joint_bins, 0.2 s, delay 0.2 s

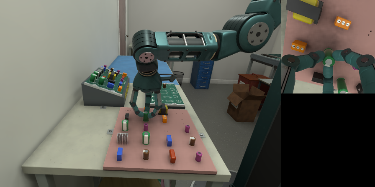R joints 18 29 60 -38 -100 -76, 474 -197 818, 0 0 -100, 58 81 0, 17, tips 0 -16 152, 15 9 152, -15 9 152. Torso joints 735. Base. Camera 696 234 1100, -38 -83 -40, -91 41 3

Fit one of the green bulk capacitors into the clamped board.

132 123 150 129 111 141 3 128 128 128 128 128 128 128 128 128 128 128 128 128
